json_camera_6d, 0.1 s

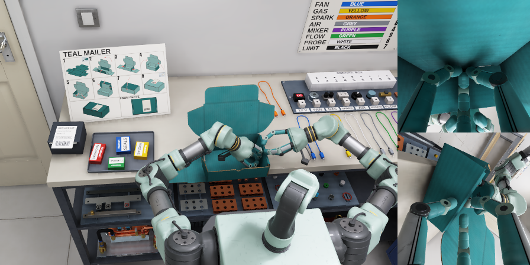R 257 61 1423, -92 33 22, -38 -60 -71, 28, tips 0 -21 145, 19 11 146, -19 11 147. L 226 100 1464, 65 39 66, -48 -46 75, 2, tips 0 13 147, 13 -5 147, 1 1 142. Base. Camera 1977, 4 -68 -73
{"right": {"position": [0.257, 0.061, 1.423], "rotation": [0.103, 0.732, -0.673, -0.379, -0.597, -0.707], "gripper": 0.028, "thumb": [0.000, -0.021, 0.145], "index": [0.019, 0.011, 0.146], "middle": [-0.019, 0.011, 0.147]}, "left": {"position": [0.226, 0.100, 1.464], "rotation": [-0.591, 0.799, 0.112, -0.481, -0.460, 0.746], "gripper": 0.002, "thumb": [0.000, 0.013, 0.147], "index": [0.013, -0.005, 0.147], "middle": [0.001, 0.001, 0.142]}, "base": [0.000, 0.000, 0.000]}

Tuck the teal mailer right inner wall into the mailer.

{"right": {"position": [0.246, 0.064, 1.421], "rotation": [0.114, 0.730, -0.674, -0.362, -0.601, -0.712], "gripper": 0.026, "thumb": [0.000, -0.019, 0.146], "index": [0.019, 0.010, 0.147], "middle": [-0.019, 0.011, 0.147]}, "left": {"position": [0.237, 0.100, 1.463], "rotation": [-0.595, 0.795, 0.116, -0.475, -0.465, 0.747], "gripper": 0.021, "thumb": [0.000, 0.011, 0.146], "index": [0.007, -0.007, 0.146], "middle": [-0.031, -0.018, 0.153]}, "base": [0.000, 0.000, 0.000]}
